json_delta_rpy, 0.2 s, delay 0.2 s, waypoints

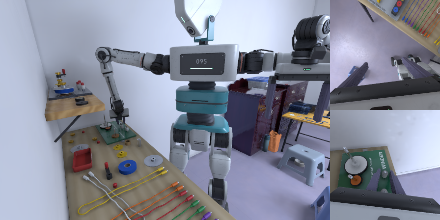R -62 -604 44, -57 -34 -75, -52 86 0, 34. L 349 311 318, 0 0 -100, 0 -100 0, 128. Base. Camera 935 51 515, -91 -27 -32, -28 96 -3

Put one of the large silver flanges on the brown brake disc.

{"right": {"position": {"x": 18.8, "y": 17.9, "z": 30.2}, "rotation": {"roll": 0.0, "pitch": -0.1, "yaw": 0.1}, "grip": 0.32}, "left": {"position": {"x": 0.7, "y": -0.4, "z": -0.2}}}
